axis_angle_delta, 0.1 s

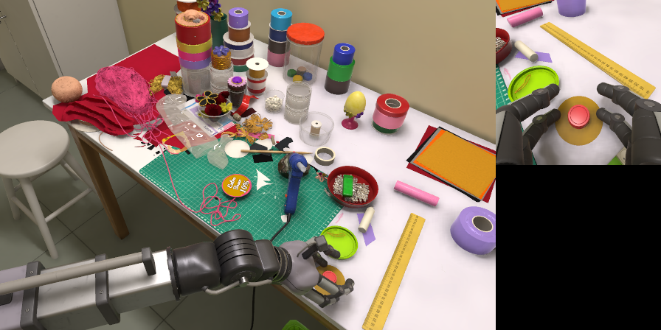R 192 -807 28, 13 -79 -60, -99 -17 0, 46, tips 18 -31 147, 18 31 147, -18 31 147, -18 -32 147. Camera -143 -591 729, 67 -8 -74, -9 -100 2

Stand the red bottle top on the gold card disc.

position: 0.0 -0.1 0.0; rotation: 0.90 0.43 0.00 0.3; gripper: 4.6; thumb: 0.0 0.0 0.0; index: 0.0 0.0 0.0; middle: 0.0 0.2 0.0; ring: 0.0 -0.2 0.0
